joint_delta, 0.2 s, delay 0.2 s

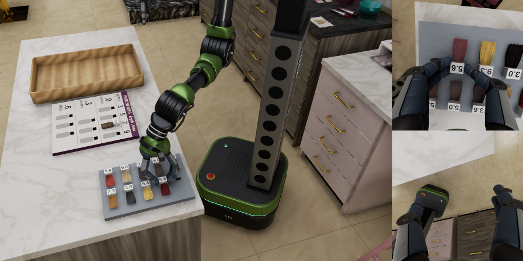R joints 2 39 51 36 -108 65, 663 -178 98, 2 1 -100, 47 -88 0, 126, tips 0 -75 146, 12 74 147, -12 74 147. L joints 87 7 88 20 -60 121, 103 738 33, -23 20 -95, 76 64 -5, 21, tips 0 19 144, 12 -20 146, -12 -20 146. Torso joints 771. Base. Camera -258 1334 845, 29 -69 -67, -92 -38 0

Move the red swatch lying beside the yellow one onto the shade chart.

R500500501500500500500 L500499535495470512485t500492498i500508498m500508498 B500500500
